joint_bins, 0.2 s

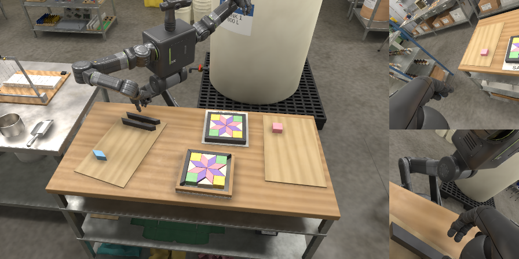R joints 76 100 -68 119 132 -96 -95, 231 -378 103, 0 0 -100, -47 88 0, 30, tips 15 25 124, 23 69 125, 6 69 126, -10 40 66, -21 39 60. L joints 163 62 -86 107 115 -115 51, 268 292 450, 0 0 -100, -100 0 0, 96, tips 15 12 123, 21 -106 124, 4 -106 125, -13 -107 122, -28 -104 102. Torso joints 241. Base. Camera 1338 -991 1100, -54 48 -69, 67 74 -1

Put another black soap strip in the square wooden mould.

128 127 128 128 128 128 129 78 128 128 128 128 128 128 128 128 128 128 128 128 128 128 128 127 129 128 128 127 128 127 255 128 128 128 128 128 128 128 128 128 128 128 128 128 128 128 128 128 128 128
